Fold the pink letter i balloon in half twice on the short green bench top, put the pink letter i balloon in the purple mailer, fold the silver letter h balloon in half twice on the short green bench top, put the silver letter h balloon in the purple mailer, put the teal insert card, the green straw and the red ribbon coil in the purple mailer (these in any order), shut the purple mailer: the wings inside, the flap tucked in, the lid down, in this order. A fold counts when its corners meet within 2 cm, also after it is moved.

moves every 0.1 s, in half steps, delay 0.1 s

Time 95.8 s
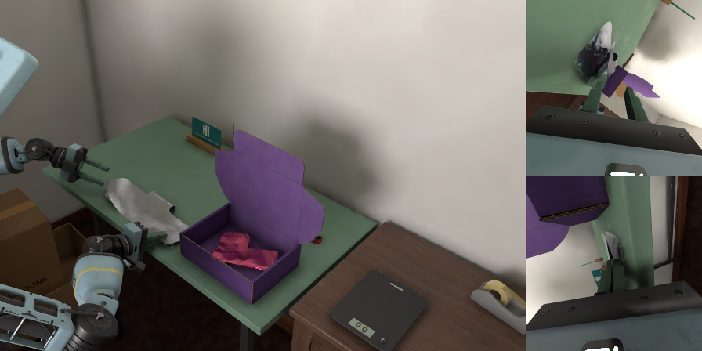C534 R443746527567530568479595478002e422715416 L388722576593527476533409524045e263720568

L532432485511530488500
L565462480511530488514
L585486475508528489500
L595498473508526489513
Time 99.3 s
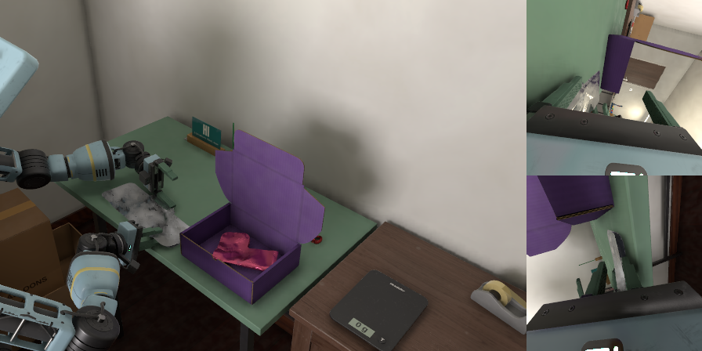C534 R438741521565535568476594475041e425713411 L446730561569516429512401488109e339716563

R454460442489496508513e520474461
R454444442491496509500e520470465 L500498500498498504500
R457444444491498509506e517472471 L499488502495496509500
R467452456492498507500 L495476513491494513500
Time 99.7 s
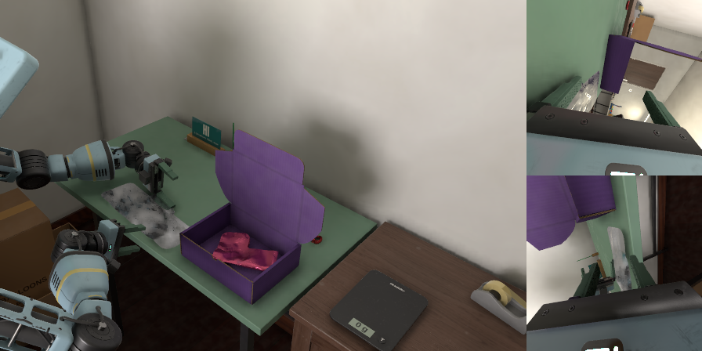C534 R426730507560544566470590467060e429708403 L445729561570518430516402491110e338716564

R475466469495498506500 L490470524487494516500
R488482485 L484476535486494518500
L481482540486492518500
L483490536488494514500
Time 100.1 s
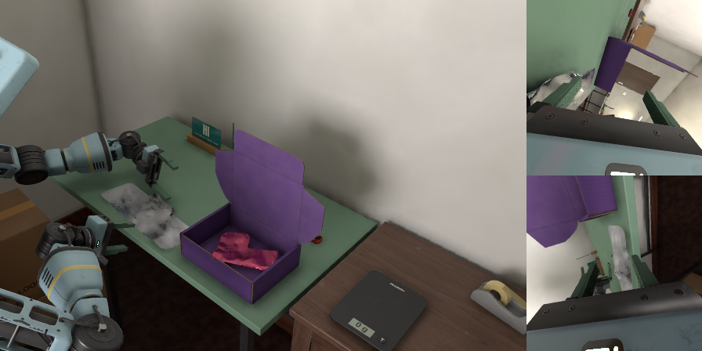C534 R424727504559547566469588465060e430706401 L442724569571520432529404502110e335714568

L490494524493496510500
L496496512
hold
hold
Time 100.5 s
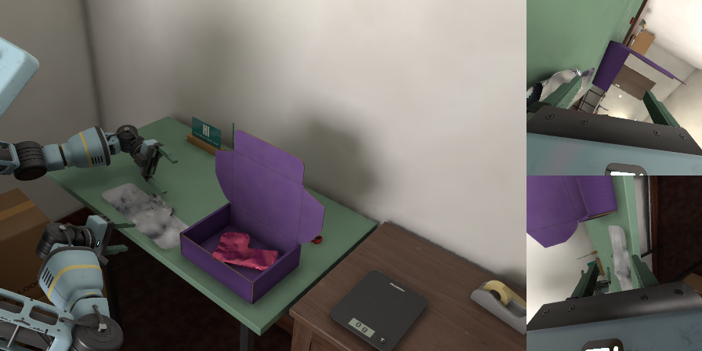C534 R424727504559547566469588465060e430706401 L441723571571521433532405504110e334713570

R500502500501500498500 L494512490498506499500
R500504500 L489524483498512499500
R500508500504500497500 L491530486500510500500
R500510500505500496500 L497528494502506501500
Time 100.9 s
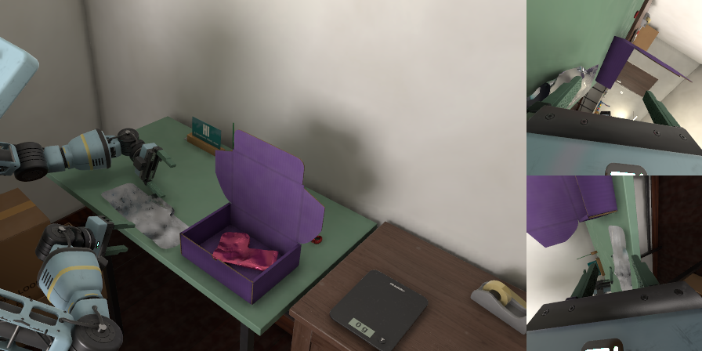C534 R424727504559545567470589466060e429706400 L440727569567520428532405503110e336713569

R500514500505500494500 L497524496
R500516500507500495503 L499516497
R500520500508500493500 L494510495
R500520500509500491500 L489506487500498500500
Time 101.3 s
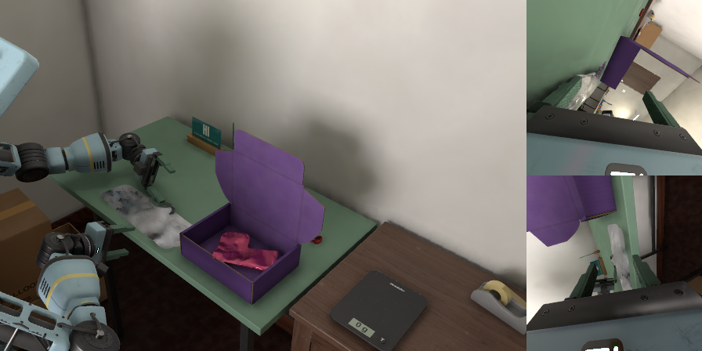C534 R424731504562539569474592471063e428710399 L439731568566521428532405502109e336714568

R499522502511500492500 L482504479499496502500
R500522500511500492500 L472504472499496502500
R500522500509500491500 L467504467500496500500
R500524500509500491503 L467504465500494500500
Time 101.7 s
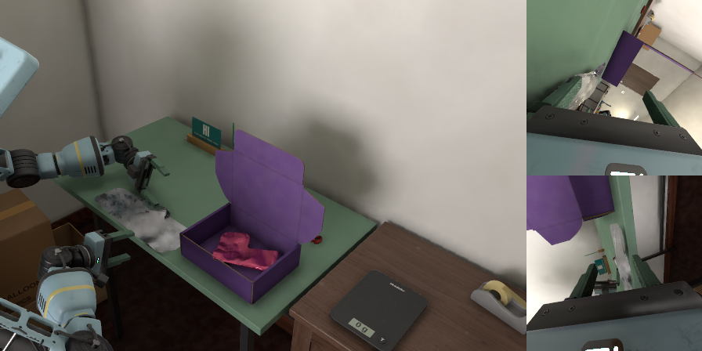C534 R424736504564529571481596478063e424714396 L434731562568520430532405504109e326721568

R497524501512498490500 L467504465499494502500e446536490
R498524499512498490500 L469502468499496502500
R500522500509500491500e490514497 L475502474500498500500
R500522500509500491503e491512500 L484502483500498500500
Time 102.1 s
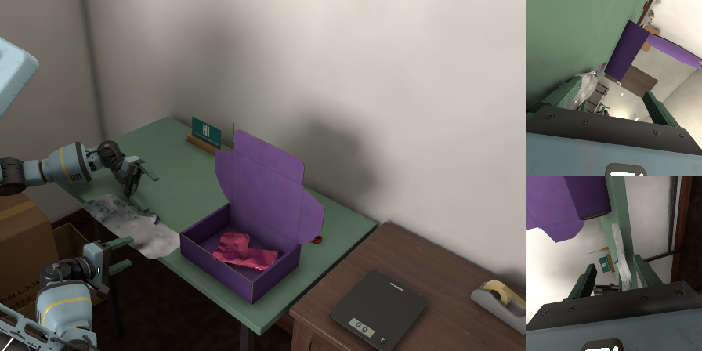C534 R424741504565518574489598486069e421718395 L427731555571520432532405505109e316727566

R500522500511500492500 L491496491
R498522499511500492500 L497492496
R498518499508500493500 L499490497500508500500
R498516499505500494500 L499492497500518500500
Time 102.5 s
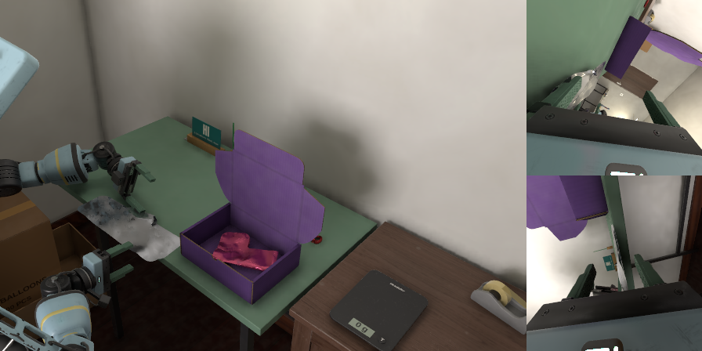C534 R424746504566509575494600493069e419722395 L426729554568520430532405504110e315727567

R500514500505500494500 L502500496500520500500
R500512500505500496500 L502508496500516500500
R500508500504500497500 L501510498
R500506500504500497500 L500508500
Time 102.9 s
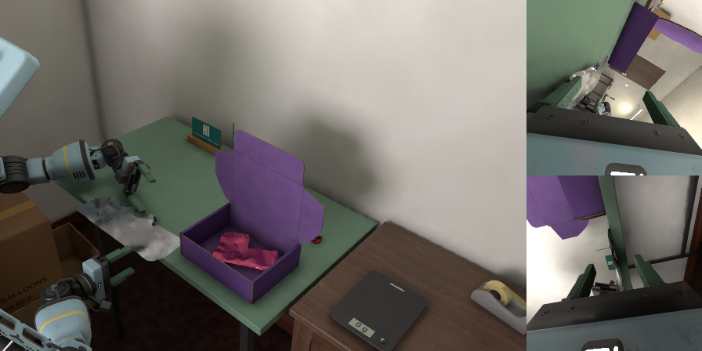C534 R424748504566505575497600497069e417724395 L427730554561520424532405501110e320724567

R504504505
R511502513
R520498522
R525498529
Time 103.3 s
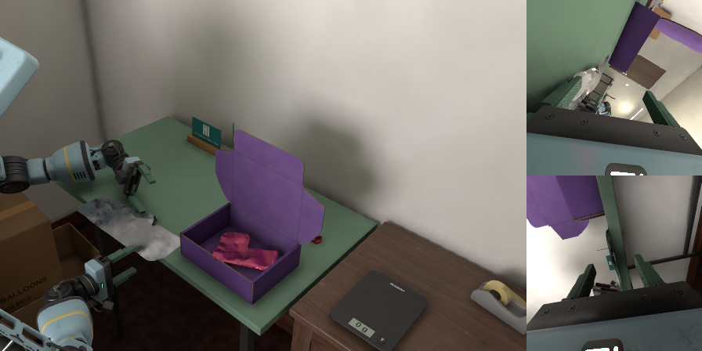C534 R426748506566503575498600498069e417724397 L427731554561520424532405501109e320725567

R527498530e509490525
R525496529
R518494521
R511496513
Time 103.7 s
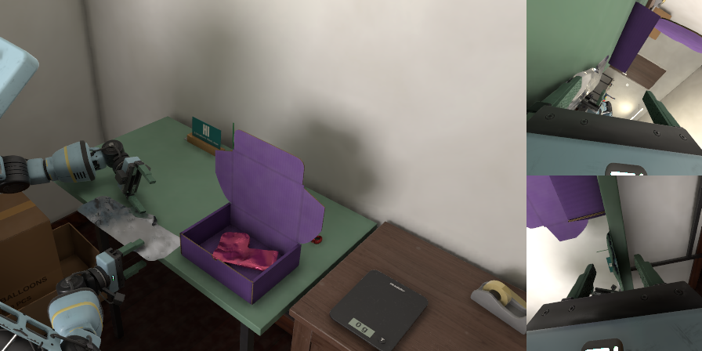C534 R432747512566503575498600498069e418722402 L427731554561520424532405501109e320724567

R505496507
hold
R500500500
R500500500500500500497
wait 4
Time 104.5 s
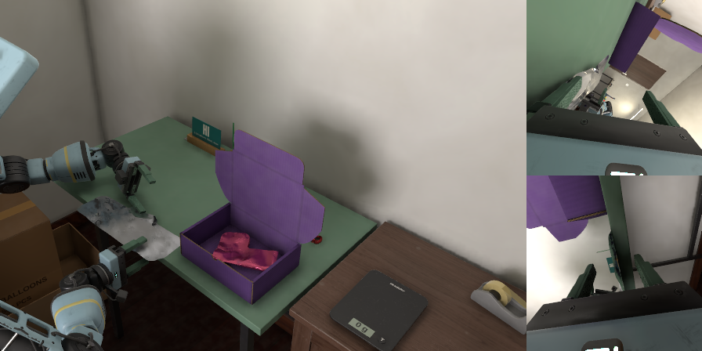C534 R432747513566503575498600498069e419722402 L427731554561520424532405501109e320724567

hold
R500502500500500500497
hold
R500500500500500500497
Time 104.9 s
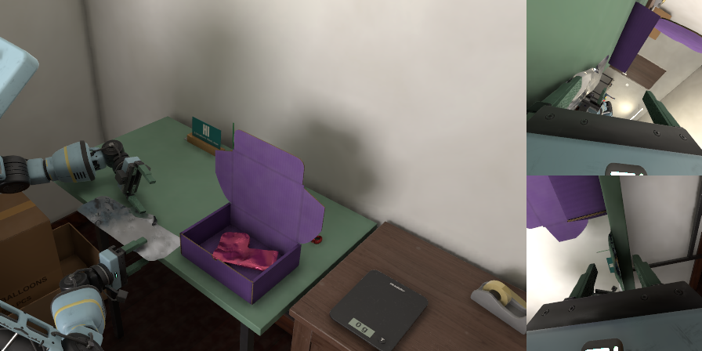C534 R432747513566503575498600498061e419722402 L427731554561520424532405501109e320724567

hold
R500500500500500500497
hold
R500500500500500500497
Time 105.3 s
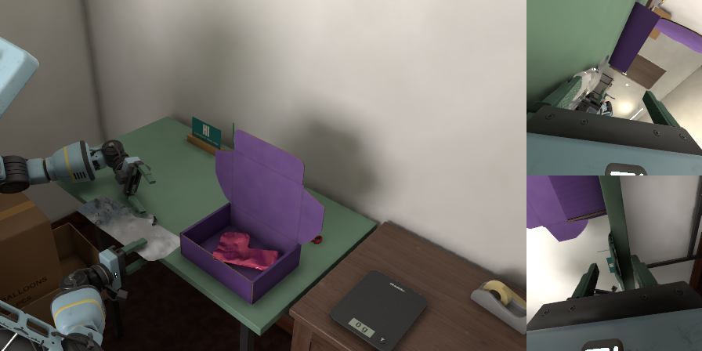C534 R432747513566503575498600498058e419722402 L427731554561520424532405501109e320724567

hold
R500500500500500500497
hold
R500500500500500500497
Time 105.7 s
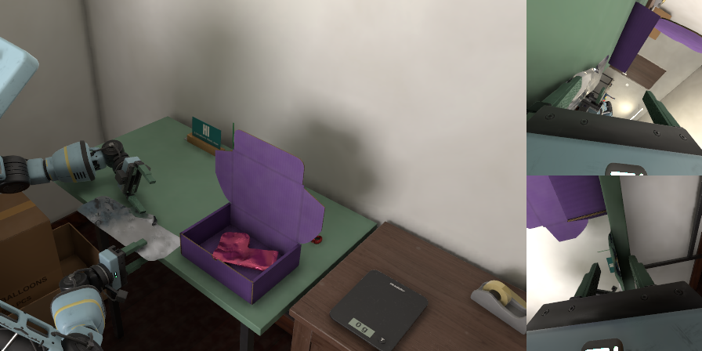C534 R432747513566503575498600498052e419722402 L427731554561520424532405501109e320724567

hold
R500500500500500500497
hold
R500500500500500500497
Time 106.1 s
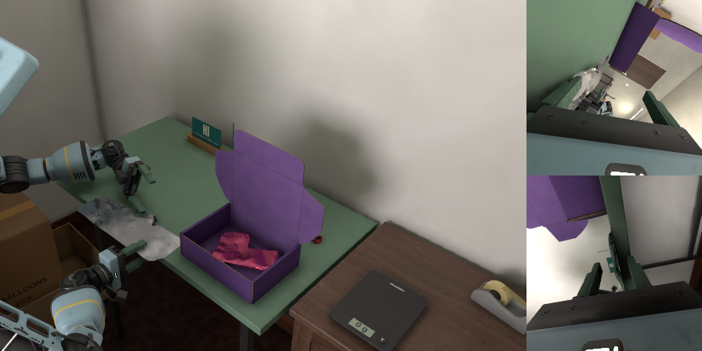C534 R432747513566503575498600498043e419722402 L427731554561520424532405501109e320724567

hold
R500500500500500500497
hold
R500502500500500500497
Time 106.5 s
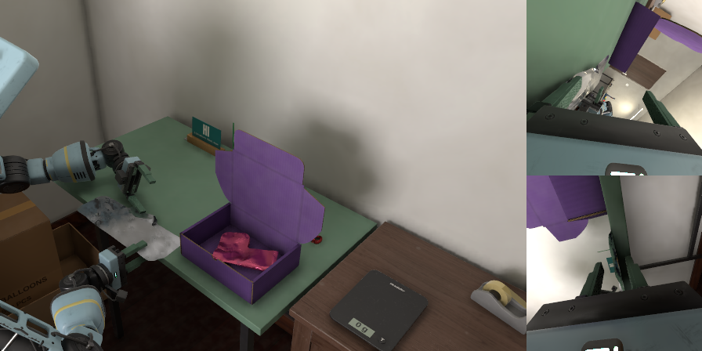C534 R432747513566503575498600498040e419722402 L427731554561520424532405501109e320724567

hold
R500500500500500500497
hold
R502500501500500500497
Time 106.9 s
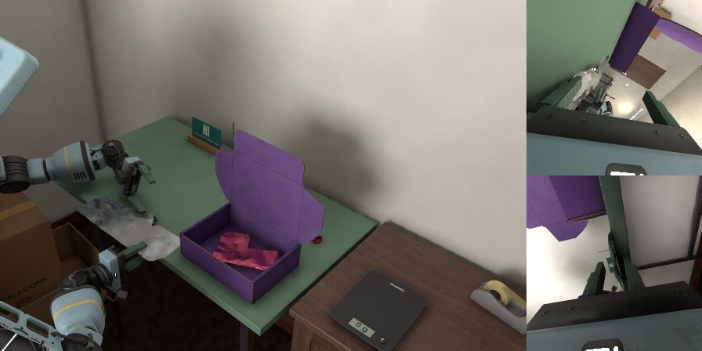C534 R432747513566503575498600498031e418722402 L427731554561520424532405501109e320724567

hold
R500500500500500500497
hold
R500500500500500500497
